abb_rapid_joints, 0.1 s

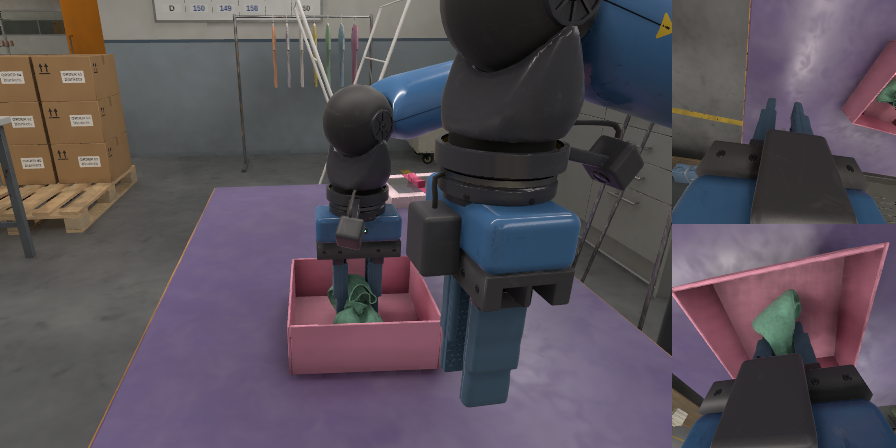R joints -24 23 60 0 -84 127, 525 -15 36, -1 -1 -100, -97 22 0, 27. L joints 4 16 89 0 -105 -11, 534 246 137, 0 0 -100, -13 -99 0, 24. Torso joints 787. Base. Camera 694 470 340, -26 -89 -36, -96 29 -1
T_ROB_R: MoveAbsJ [-24.4,23.5,59.8,-0.2,-83.8,127.3], vmax, fine, tool0;
T_ROB_R: g_MoveTo 27.5;
T_ROB_L: MoveAbsJ [3.9,16.4,88.7,-0.1,-104.9,-11.2], vmax, fine, tool0;
T_ROB_L: g_MoveTo 24.1;
Set_torso [787.0];
Set_base [0.0,0.0,0.0];

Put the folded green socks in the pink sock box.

T_ROB_R: MoveAbsJ [-24.5,24.0,56.3,-0.2,-80.4,127.4], vmax, fine, tool0;
T_ROB_R: g_MoveTo 27.3;
T_ROB_L: MoveAbsJ [3.9,16.4,88.8,-0.1,-105.0,-11.2], vmax, fine, tool0;
Set_base [0.0,-0.1,0.0];
